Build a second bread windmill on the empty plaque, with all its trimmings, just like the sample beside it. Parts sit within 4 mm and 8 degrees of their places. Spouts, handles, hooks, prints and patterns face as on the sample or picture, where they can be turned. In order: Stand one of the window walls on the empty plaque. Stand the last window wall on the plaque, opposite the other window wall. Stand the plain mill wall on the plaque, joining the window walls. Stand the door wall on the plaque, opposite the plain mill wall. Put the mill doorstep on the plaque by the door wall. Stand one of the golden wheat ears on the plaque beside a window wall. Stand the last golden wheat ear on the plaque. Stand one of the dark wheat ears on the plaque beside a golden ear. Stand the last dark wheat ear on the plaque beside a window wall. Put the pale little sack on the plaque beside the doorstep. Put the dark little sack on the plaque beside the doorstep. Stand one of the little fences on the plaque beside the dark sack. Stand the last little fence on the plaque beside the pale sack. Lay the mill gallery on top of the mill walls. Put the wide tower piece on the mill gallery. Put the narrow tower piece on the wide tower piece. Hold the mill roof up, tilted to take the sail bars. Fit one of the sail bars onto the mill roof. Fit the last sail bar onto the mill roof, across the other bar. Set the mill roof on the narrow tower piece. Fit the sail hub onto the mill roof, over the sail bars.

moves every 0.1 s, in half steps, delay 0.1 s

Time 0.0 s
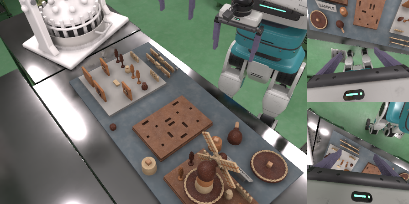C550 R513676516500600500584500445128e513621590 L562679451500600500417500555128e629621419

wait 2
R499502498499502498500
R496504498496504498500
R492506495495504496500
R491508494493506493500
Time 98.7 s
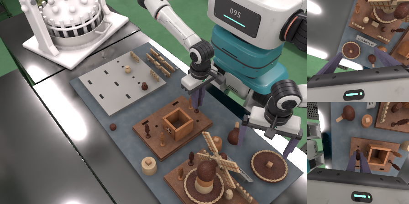C550 R531724423500600501419500441014e490638484 L575709367500600500407500536128e650648370

R503538493
R500520500
R499506503500500500500
hold
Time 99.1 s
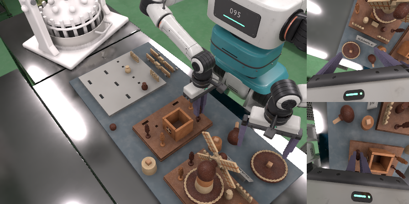C550 R531729423500600500419500441014e491641483 L575709367500600500407500536128e650648370

hold
R500504500
R499510498
R500514500
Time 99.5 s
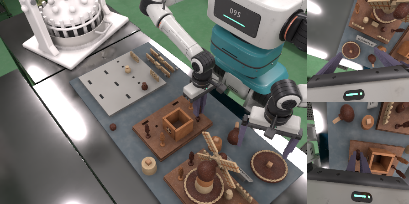C550 R531730423500600500419500441014e491642483 L575709367500600500407500536128e650648370

R500516500
R500518500
R500516500
R500510500
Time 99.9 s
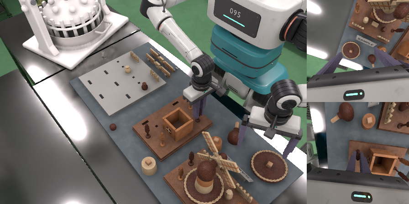C550 R531733423500600500419500441014e491644482 L575709367500600500407500536128e650648370

hold
hold
R500500500
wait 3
R500502500500500500515
hold
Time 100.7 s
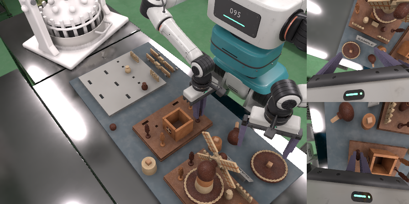C550 R531733423500600500419500441014e491644482 L575709367500600500407500536128e650648370

R500504500
hold
hold
hold
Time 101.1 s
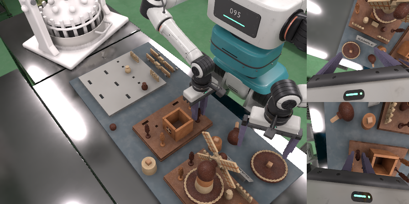C550 R531734423500600500419500441029e491644482 L575709367500600500407500536128e650648370

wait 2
R498486501
R498470501
R500448500
R496432505500500500513
